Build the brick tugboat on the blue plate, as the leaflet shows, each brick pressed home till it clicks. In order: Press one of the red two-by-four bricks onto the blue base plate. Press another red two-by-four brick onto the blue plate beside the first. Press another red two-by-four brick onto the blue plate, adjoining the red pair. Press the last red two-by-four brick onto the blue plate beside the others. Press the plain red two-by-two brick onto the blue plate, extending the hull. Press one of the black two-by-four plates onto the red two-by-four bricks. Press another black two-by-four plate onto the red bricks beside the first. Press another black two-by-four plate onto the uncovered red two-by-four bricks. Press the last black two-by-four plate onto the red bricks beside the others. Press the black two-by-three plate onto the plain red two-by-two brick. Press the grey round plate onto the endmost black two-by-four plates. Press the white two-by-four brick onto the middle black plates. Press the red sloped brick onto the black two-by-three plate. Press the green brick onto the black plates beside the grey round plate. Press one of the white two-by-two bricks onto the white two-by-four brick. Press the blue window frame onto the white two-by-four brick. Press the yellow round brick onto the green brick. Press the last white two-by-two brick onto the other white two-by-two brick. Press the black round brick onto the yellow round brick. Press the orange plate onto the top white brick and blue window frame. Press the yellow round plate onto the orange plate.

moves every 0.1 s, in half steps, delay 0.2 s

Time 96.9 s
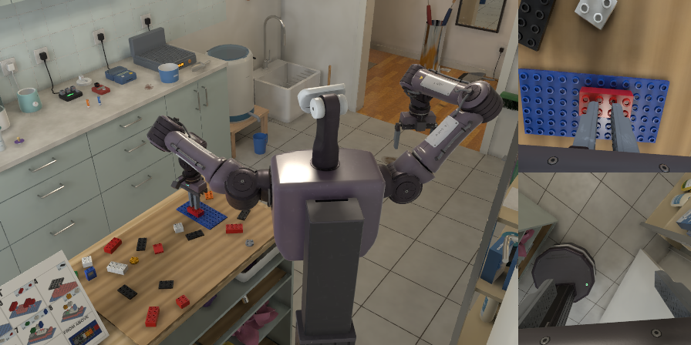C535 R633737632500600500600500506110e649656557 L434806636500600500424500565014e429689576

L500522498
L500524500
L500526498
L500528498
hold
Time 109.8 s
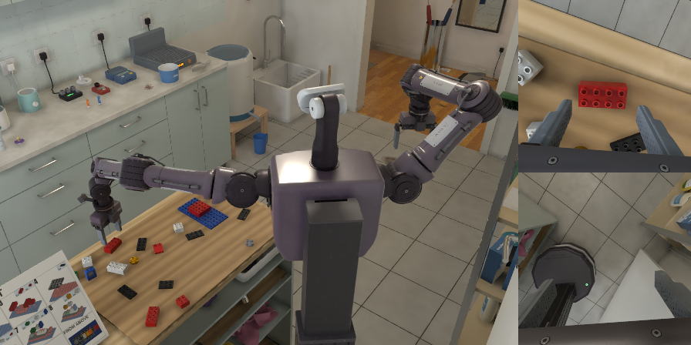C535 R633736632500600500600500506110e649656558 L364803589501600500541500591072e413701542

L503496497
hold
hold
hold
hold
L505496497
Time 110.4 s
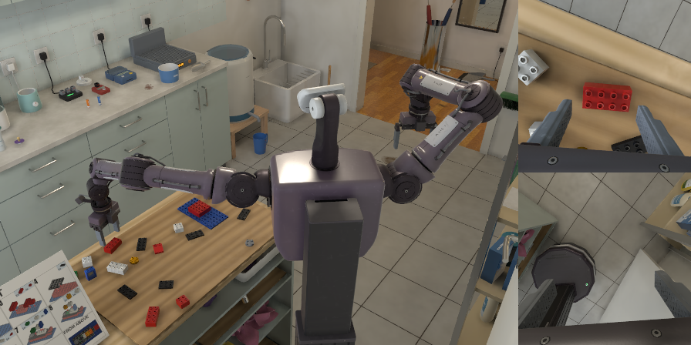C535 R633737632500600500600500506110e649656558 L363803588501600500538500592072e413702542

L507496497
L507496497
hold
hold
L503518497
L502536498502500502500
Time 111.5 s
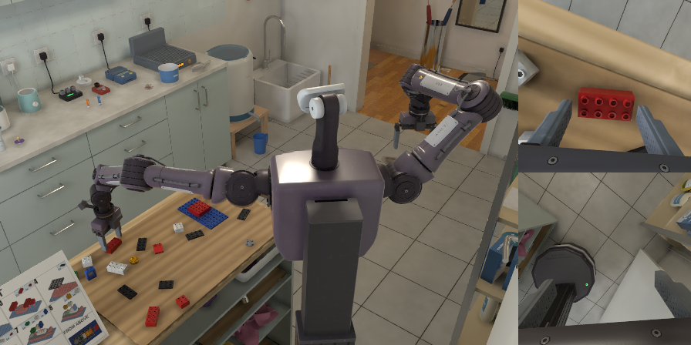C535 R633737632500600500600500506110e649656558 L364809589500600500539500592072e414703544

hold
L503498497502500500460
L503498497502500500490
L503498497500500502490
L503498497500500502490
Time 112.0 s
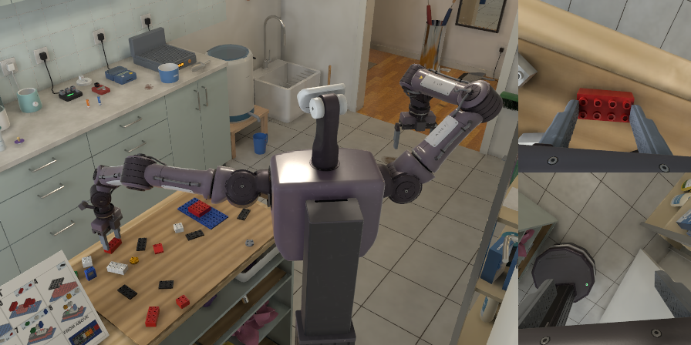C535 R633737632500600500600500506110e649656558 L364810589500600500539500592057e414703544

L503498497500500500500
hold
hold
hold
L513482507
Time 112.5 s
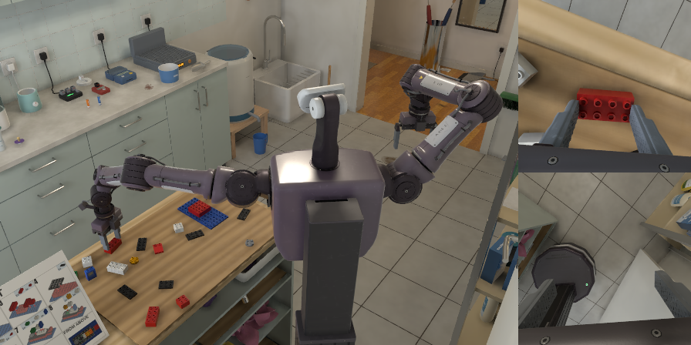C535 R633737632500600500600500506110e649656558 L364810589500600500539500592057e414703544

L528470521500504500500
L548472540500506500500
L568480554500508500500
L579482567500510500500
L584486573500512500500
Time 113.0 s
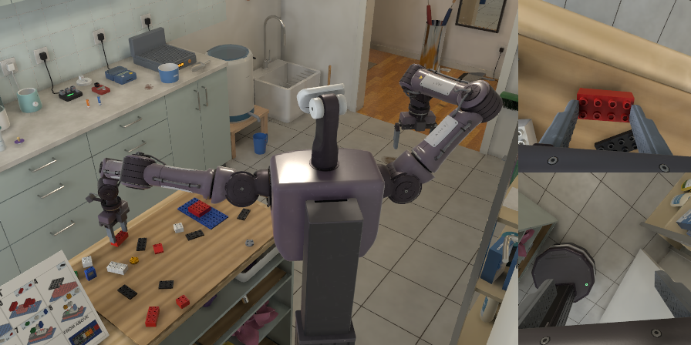C535 R633736632500600500600500506110e649656558 L369806594500600500541500591057e414701544

L585486575500512500500
L585488575500512498500
L584488573500512498500
L583488575502512500500e523488559
L585486575502512500500
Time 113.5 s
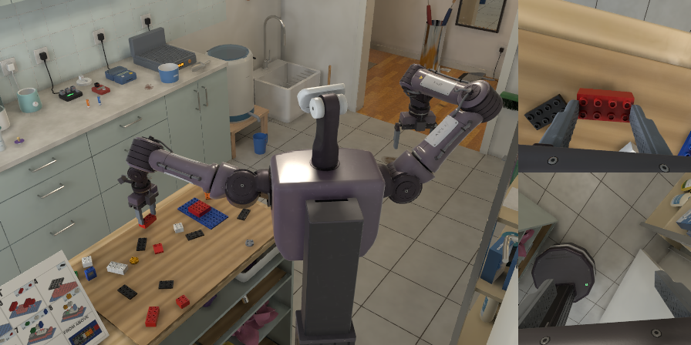C535 R633737632500600500600500506110e649656558 L391803615500600499551501586057e417694555

L583488575500510500500
L580488572500510500500
L574490564500510498500
L560494553502508498500
L548500542502506500500
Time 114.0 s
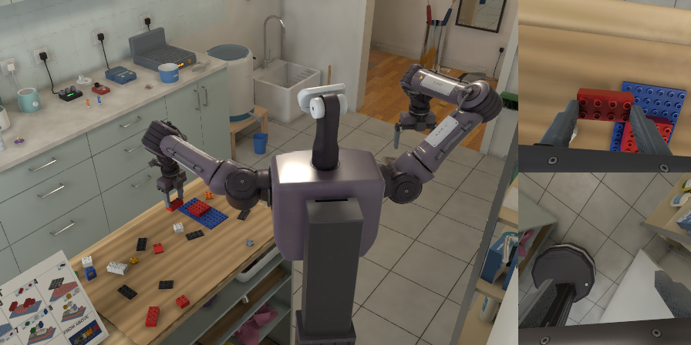C535 R633737632500600500600500506110e649656557 L414800636499600499560501580057e426690572

L535504528500506500500
L523504517500504500500
L514502511
L507500506
hold
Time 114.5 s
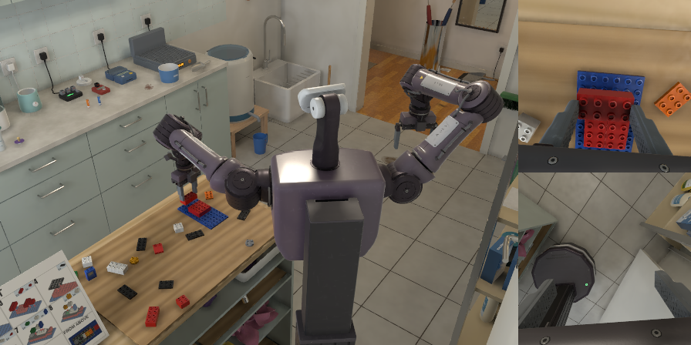C535 R633737632500600500600500506110e649656557 L426801647500600500565500576057e432691582

hold
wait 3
L498498498
L497498497
hold
hold
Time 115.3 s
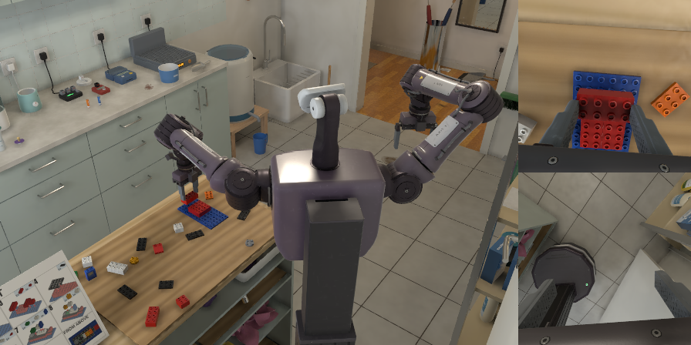C535 R633737632500600500600500506110e649656557 L427801648500600500565500576057e433691582

hold
L504508499
L509518498
L507520497
L502518498e515500516
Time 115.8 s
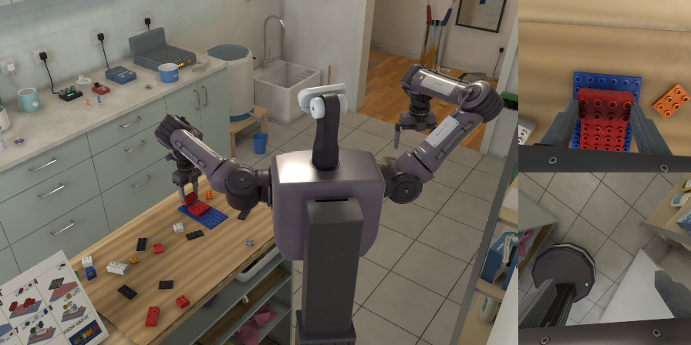C535 R633737632500600500600500506110e649656557 L427802648500600500565500576057e433691583

L500516498e520494519
L500512498e517498516
L501508496e510500510
L499502494
L501500494
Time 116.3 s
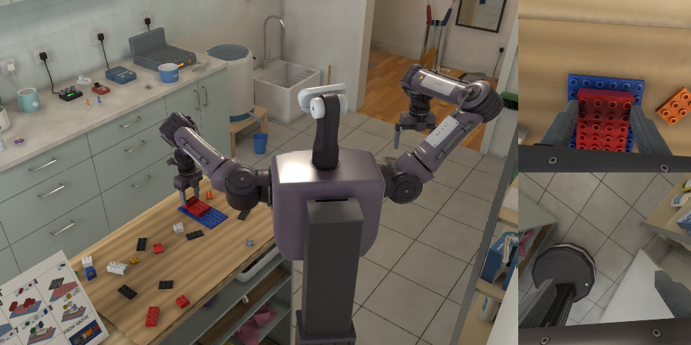C535 R633737632500600500600500506110e649656557 L428807648500600500565500576057e436691586

L501500494
L503500495
L505500497
L504500501
hold
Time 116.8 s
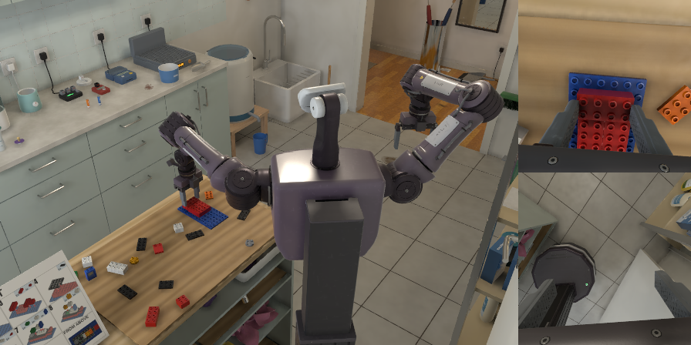C535 R633737632500600500600500506110e649656557 L428807647500600500565500576057e436691585

L500500502
hold
L498500500
L497500497
hold
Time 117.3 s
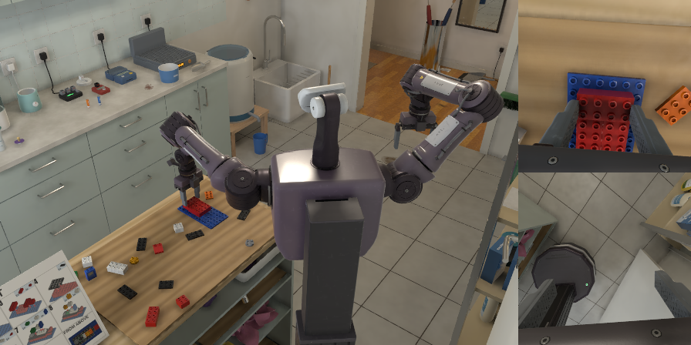C535 R633737632500600500600500506110e649656557 L428808648500600500565500576057e436691586

L499500496
L501508496e512500511
L501516496e520500519
L501524496e527500525
L501532496e531502528
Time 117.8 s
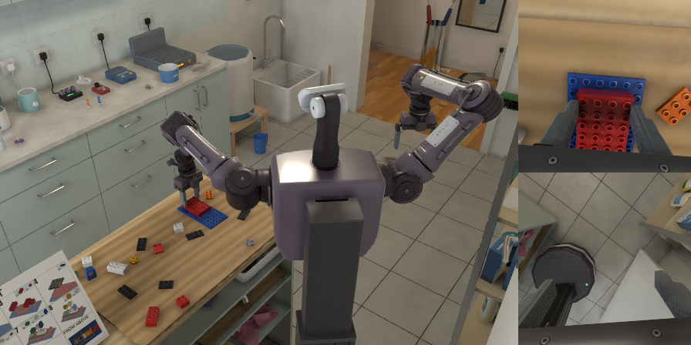C535 R633737632500600500600500506110e649656557 L428808648500600500565500576057e437691586

L501528496e522506519
hold
hold
hold
L501512496498500498510
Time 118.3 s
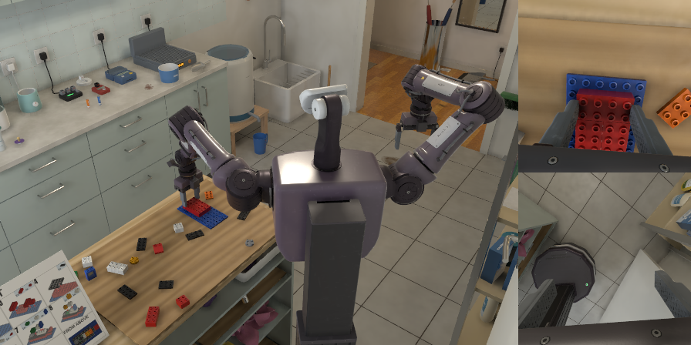C535 R634737631500600500600500506110e649656558 L428809648499600501565500576057e442688590

L501500496498500498511e489506493
L501498496e487506493
L501498496500500500500
hold
hold
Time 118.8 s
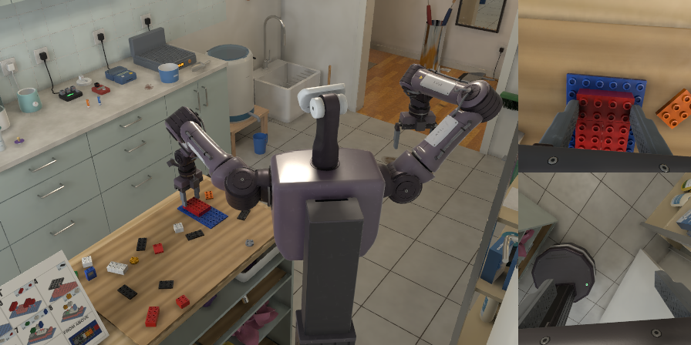C535 R633737632500600500600500506110e649656558 L428809648500600500565500576059e440688589

hold
L500494498
L499478494e494492490
L498460481500498500504e483482476
L496466448500494500500e467476456
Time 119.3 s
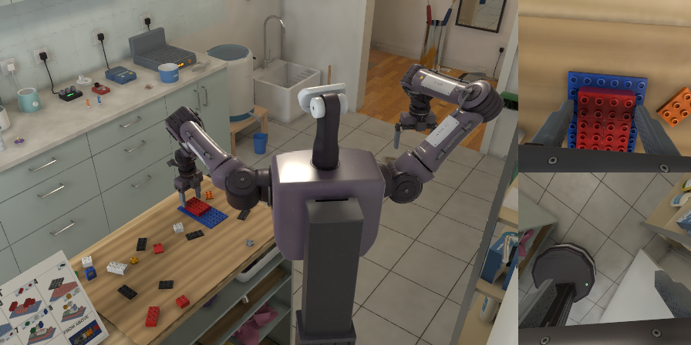C535 R633737632500600500600500506110e649656557 L428808648500600500564500576068e440688588

L491482412500488500500e457474437
L488494391500486500500
L488498382500484500500
L488500380500482500500
L489500378500482500500
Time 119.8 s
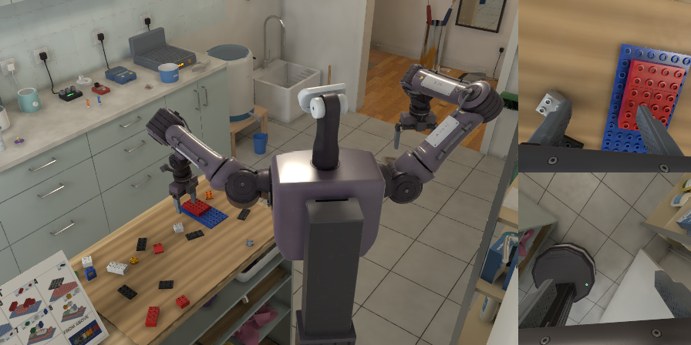C535 R633737632500600500600500506110e649656557 L426802628500600500557500582072e430681573

L491500379498484500500e471494403
L492500381498484500500e490480418
L491498379500484500500e508462430
L489498378500482500500e520452441
L487498378498482502500e527452453
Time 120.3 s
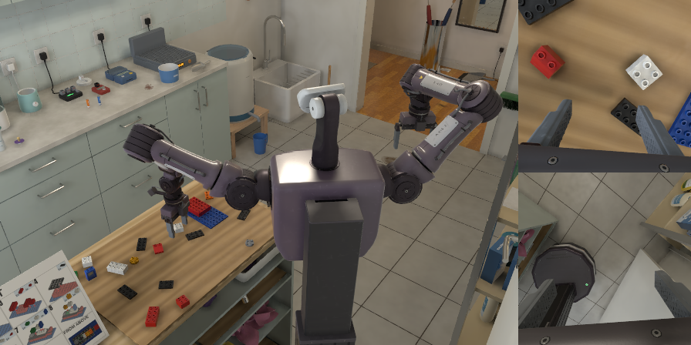C535 R633737632500600500600500506110e649656558 L423803595500600501543499590072e421678545

L489500376498484500500e529454462
L489500376500484500500
L487500378500482500500
L489500378498482500500
L489500376498482500500
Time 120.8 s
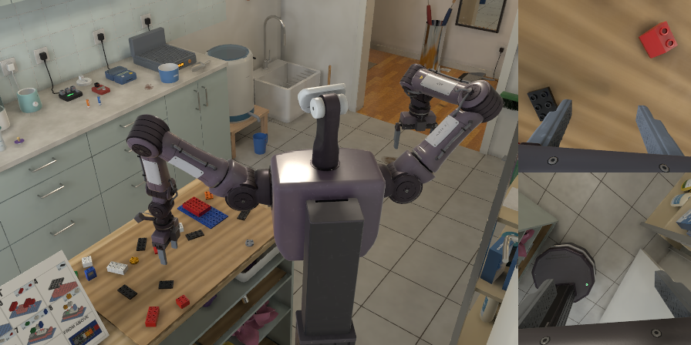C535 R633737632500600500600500506110e649656558 L420802562500600501528499596072e428665531

L489500378500484500500
L489500378500484500500
L490500383500484500500
L492500391498484500500
L492498408498486502500
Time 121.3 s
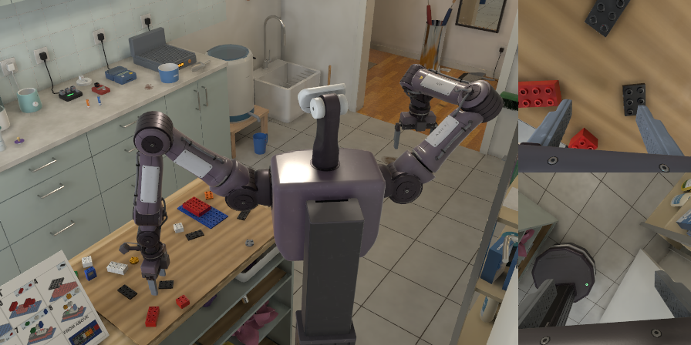C535 R633737632500600500600500506110e649656558 L417803532500600501513499599072e434659525

L494500427500490500500
L497500450500494500500
L499500469500496500500
L500498484
hold
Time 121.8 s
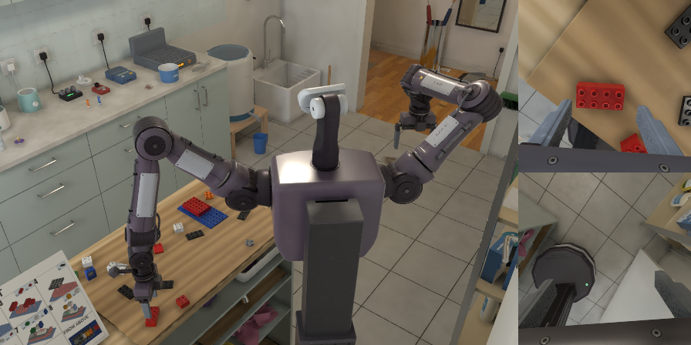C535 R633737632500600500600500506110e649656558 L415803509500600500502500600072e433660521

hold
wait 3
L502500500
hold
hold
L500500498
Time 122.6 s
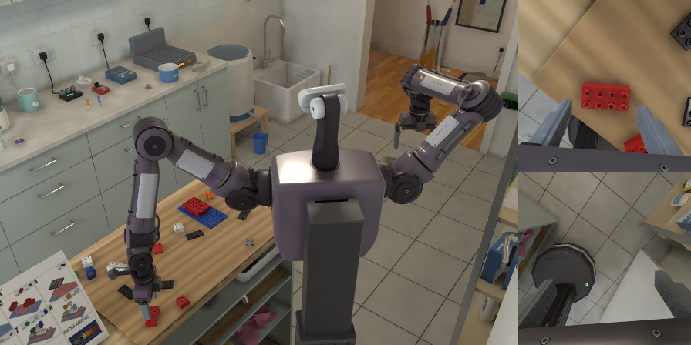C535 R633737632500600500600500506110e649656558 L415803508500600500501500600072e433660521

hold
L500504498
L502520498500498500500
L502536498
L500534500
L498520500500500500460
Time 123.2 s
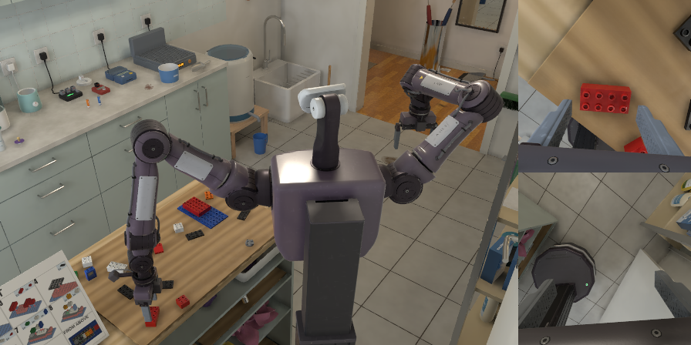C535 R633737632500600500600500506110e649656558 L415806508500600500500500600072e432662520

L500508498498500500460
L503502497500500502460
hold
L502500498500500500500
L500500498500500500460
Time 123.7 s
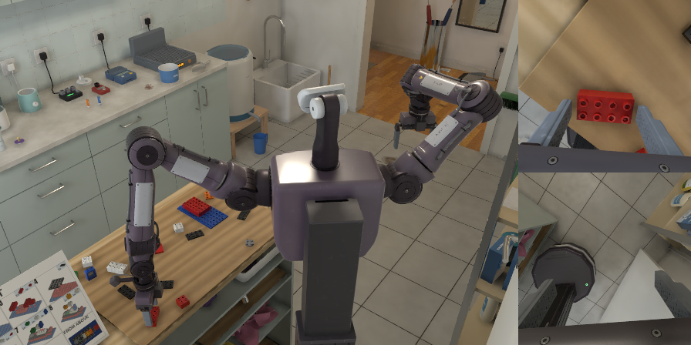C535 R633737632500600500600500506110e649656558 L415810508500600500500500600065e428667520

L500500498500500500490
L500500498500500500490
L500500498500500500490
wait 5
L505486515500502500500
L510472535500506500500
L517468559500510500500
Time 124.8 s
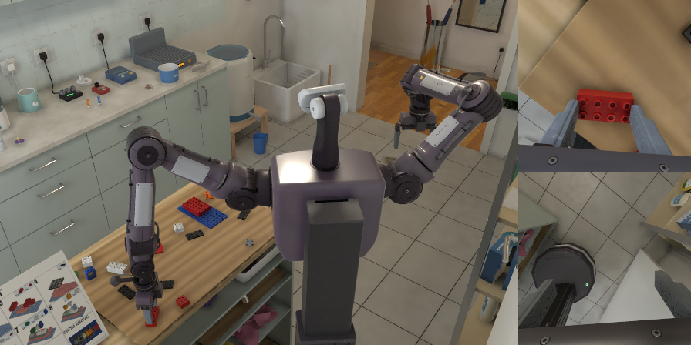C535 R633737632500600500600500506110e649656558 L415810508500600500501500600057e428667520

L524472583500514500500
L527478598500516500500
L529484607500518500500
L528492609500518498500
L528496611500518498500
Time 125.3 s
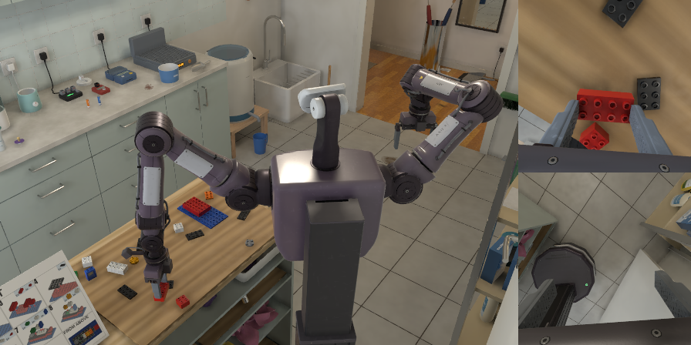C535 R633737632500600500600500506110e649656558 L420803527499600500511500599057e434659524

L528498611502518500500
L530500611502518500500
L530500611500518500500
L527498613500518500500
L529498613502518500500
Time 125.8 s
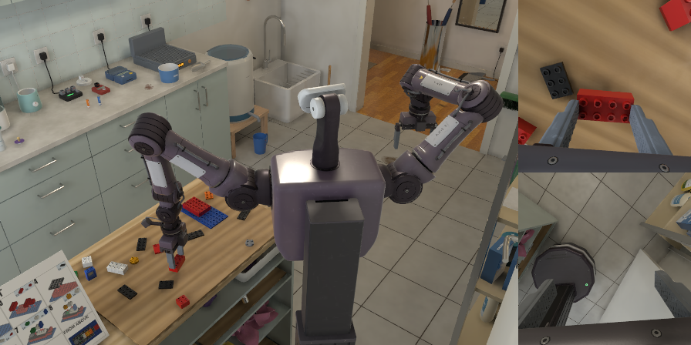C535 R633737632500600500600500506110e649656558 L428802561500600500530500595057e430662529

L530498611502518500500e463560543
L527496605502518500500e470564551
L526496600502518500500e475562554
L525496598502516500500e489548567
L523496596502514500500e508522582
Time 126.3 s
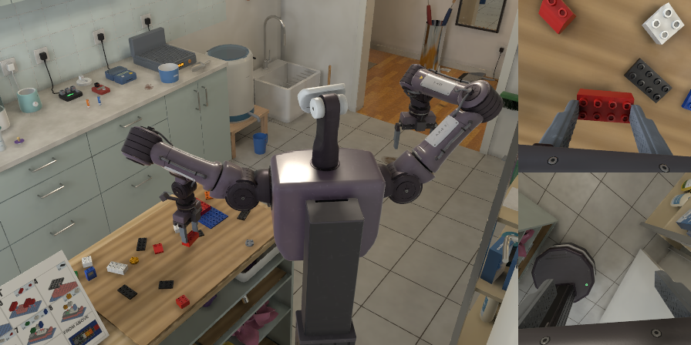C535 R633737632500600500600500506110e649656558 L436802592500600499546501589057e420677540

L527496596502516498500e528498595
L529496597502516498500e539490597
L528496591502516498500e543494590
L524498575502514498500e539498572
L518498557502510500500e533500555
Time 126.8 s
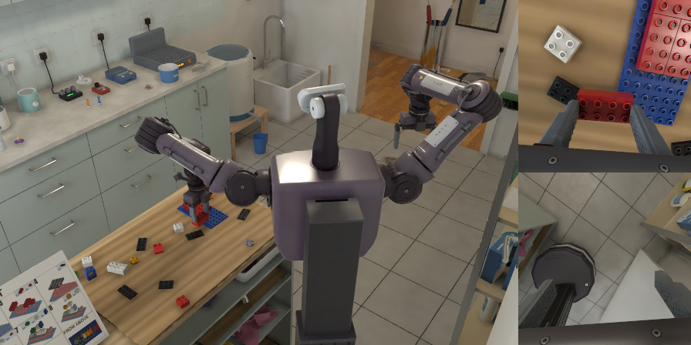C535 R633737632500600500600500506110e649656558 L442802618500600500558501581057e424682562

L511496540500506500500e526504541
L506496526500504500500
L503498513
L501498504502502500500
L500498502
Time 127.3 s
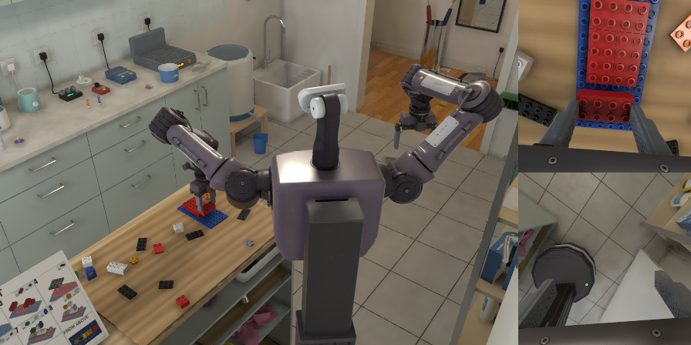C535 R633737632500600500600500506110e649656557 L446801632500600500564500577057e432682575

L500498500500500500500
hold
hold
hold
hold
L499498496
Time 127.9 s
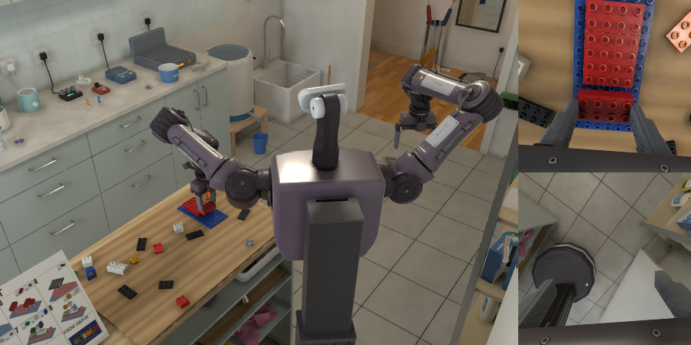C535 R633737632500600500600500506110e649656557 L446801632500600500565500576057e432682576

hold
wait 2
L500512500
L502526502
L502528502
L500522500
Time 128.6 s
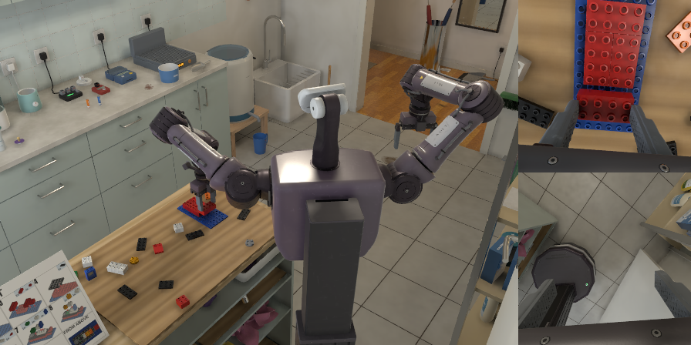C535 R633737632500600500600500506110e649656557 L446802632500600500565500576057e432682577

L500512500
L500502500
L498500500
hold
L498498500
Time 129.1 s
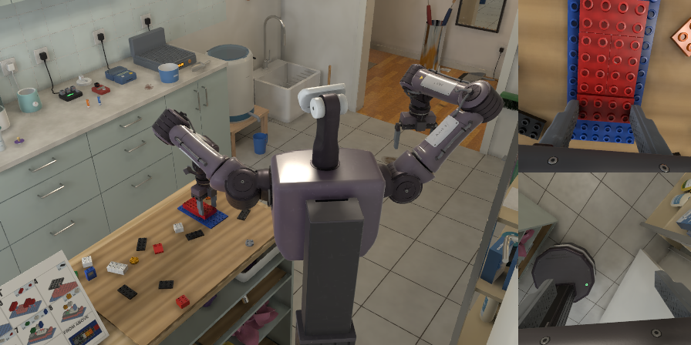C535 R633737632500600500600500506110e649656557 L446807633500600500565500576057e433685579

L497498497
L497498495
L497498493
L501498494
hold
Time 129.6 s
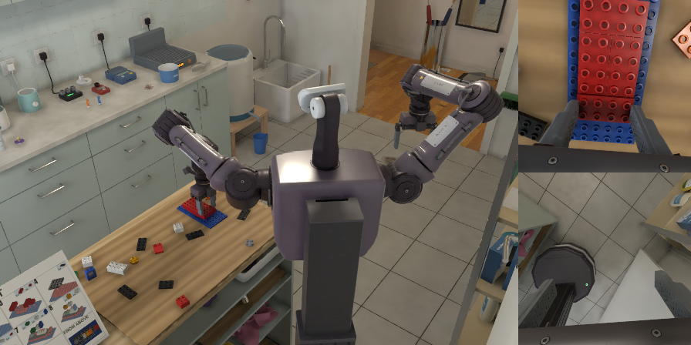C535 R633737632500600500600500506110e649656557 L445808633500600500565500576057e433685579

L505500497
hold
L502500498
L500500500
L500506500
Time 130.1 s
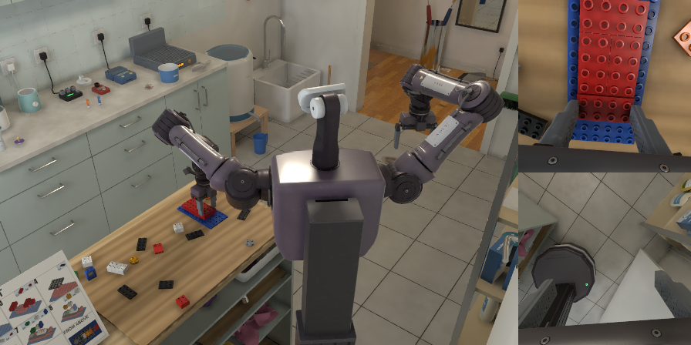C535 R633737632500600500600500506110e649656557 L446808633499600500565500576057e433685579

L498514500
L498524500
L498532498
hold
L498526498
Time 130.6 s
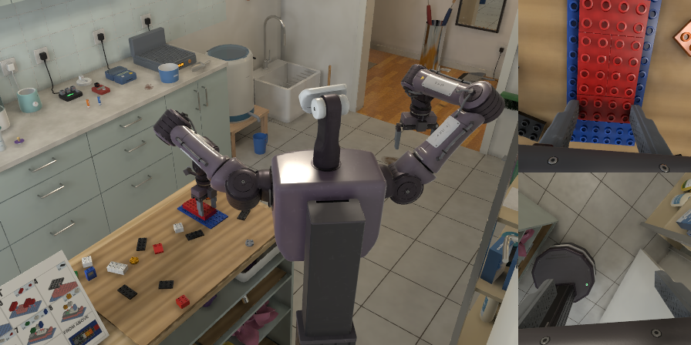C535 R634737631500600500600500506110e649656558 L446808633499600500565500576057e433686580

hold
hold
L498512498498500498510
L499502496498500498511
L501498496
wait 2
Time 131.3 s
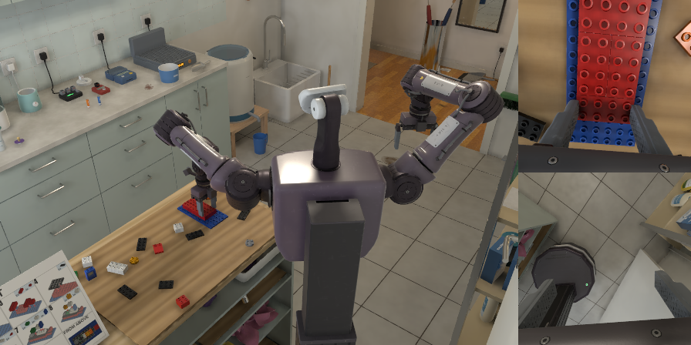C535 R633737632500600500600500506110e649656558 L446809633500600500565500576057e433686580

hold
hold
L498496498
L497478495
L498460483500500500478
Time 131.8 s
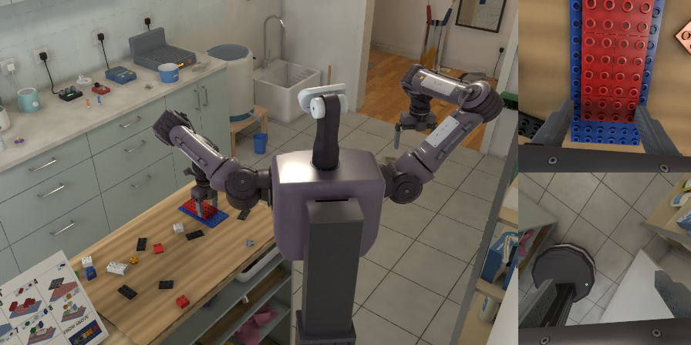C535 R633737632500600500600500506110e649656557 L446809633500600500565500576068e433686580

L495466450500502500500
L493482416500504500500
L490494393500506500500
L488498384
L489500387500504500500
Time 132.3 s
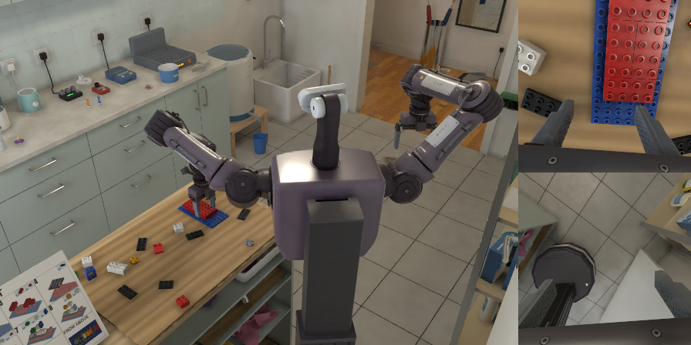C535 R633737632500600500600500506110e649656557 L445802623500600500566500575062e428681569

L490500391500506500500e474504408
L494500394500506500500e498474430
L494498394e518446449
L489498389498504502500e530436458
L488500382498506502500e534438461
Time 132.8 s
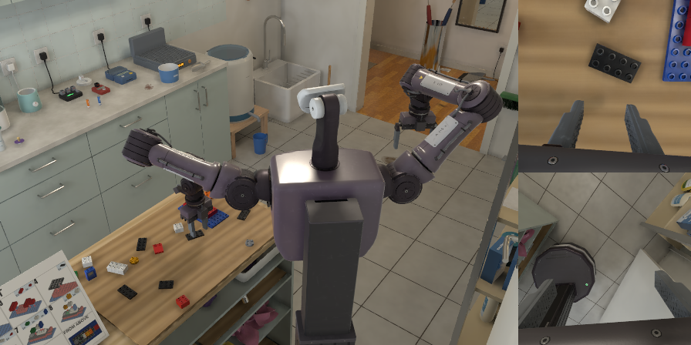C535 R633736632500600500600500506110e649656558 L442802592501600501570499572046e419680543

L488500380500504500500e537442465
L488498380500504500500
L488500380498504500500
L490500381498504500500
L490500383500504500500
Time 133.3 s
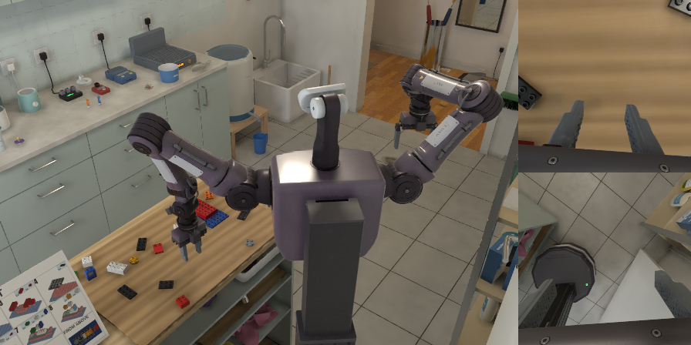C535 R633737632500600500600500506110e649656558 L440802564500600500572500569046e429663533

L491500389500506500500
L492500402
L492500420498502500500
L495498441500502500500
L499498461500502500500
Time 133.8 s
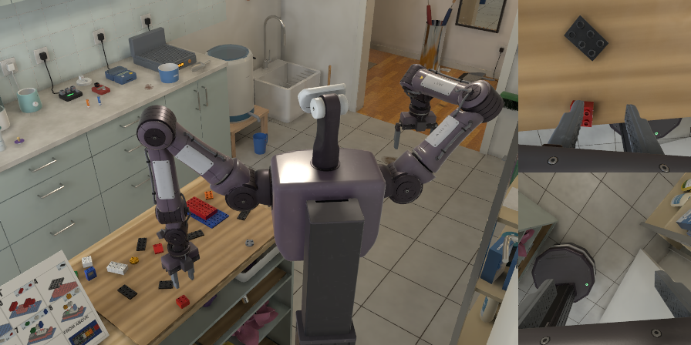C535 R633737632500600500600500506110e649656558 L437802534500600500575500566046e435657529

L499500479
L500500490
L501500496
hold
hold
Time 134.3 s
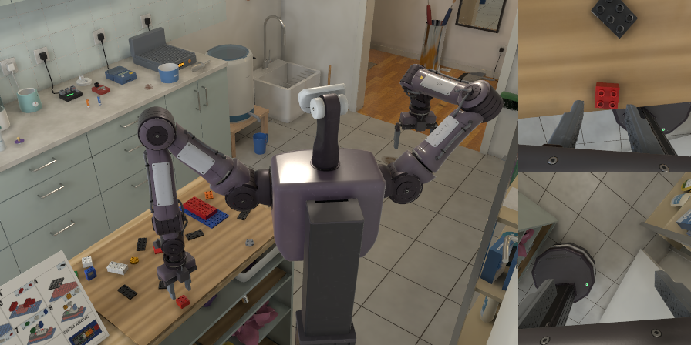C535 R633737632500600500600500506110e649656558 L436802522500600500576500565046e435657528

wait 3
L502502500
hold
L500500498
hold
L500502498
L502520498500498500500
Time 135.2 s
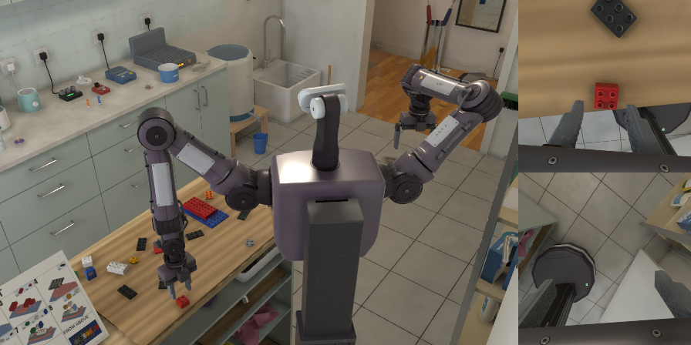C535 R633737632500600500600500506110e649656558 L436802522500600500576500565046e435658528

L502538500
L500540500500498500500
L500534500
L502524498
L502512498500500500460
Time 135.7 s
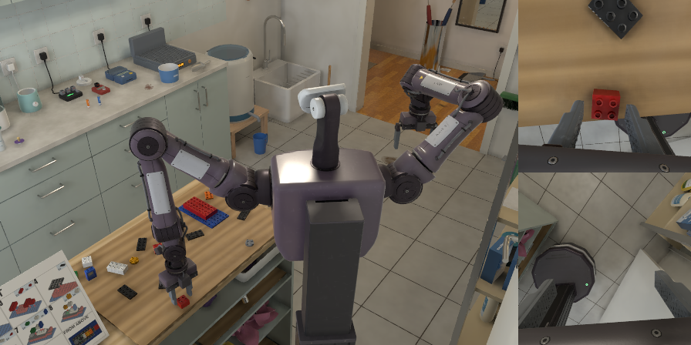C535 R633737632500600500600500506110e649656558 L436810523500600500575500566046e429664527

L500506498500500500460
L500502498500500500460
hold
hold
L502500498500500500465
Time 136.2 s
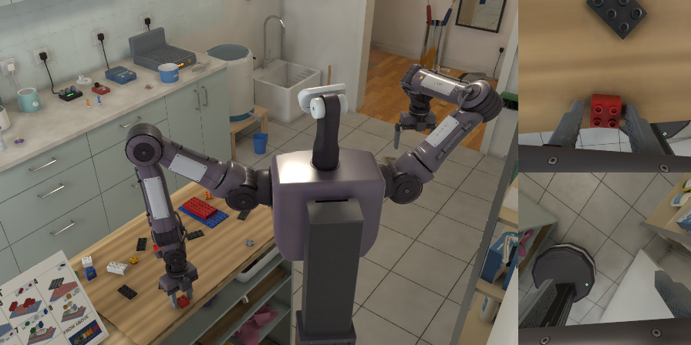C535 R633737632500600500600500506110e649656558 L436813523500600500575500566042e426669527

hold
hold
hold
L502482509
L504468526
L509474559500498502500
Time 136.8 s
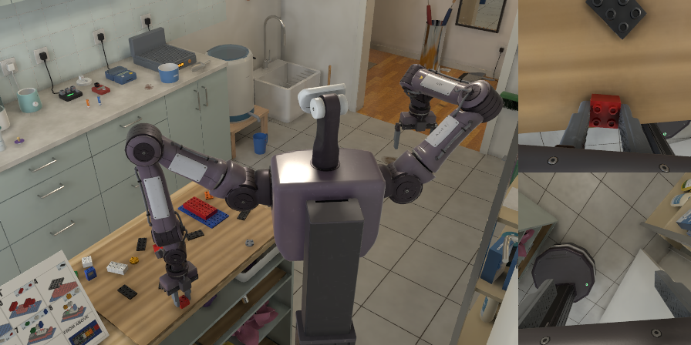C535 R633737632500600500600500506110e649656558 L436813523500600500575500566030e426668527

L516486590500496500500
L516492608500494500500
L517496615
L518496619502496500500
L518494619502494500500
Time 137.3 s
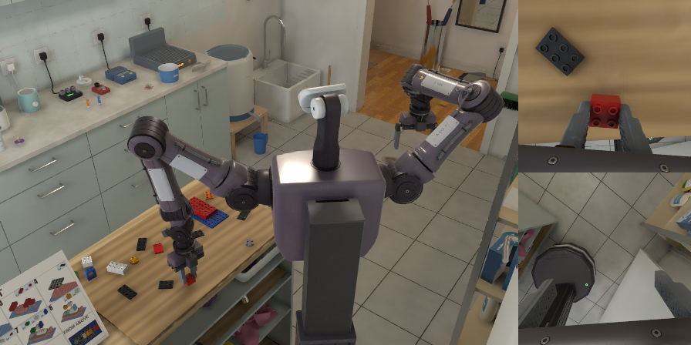C535 R633737632500600500600500506110e649656558 L439808542500600499573500568030e429664528

L520492619500494500500
L518492619500496500500
L518494609502496500500
L517496598502496500500
L512496581
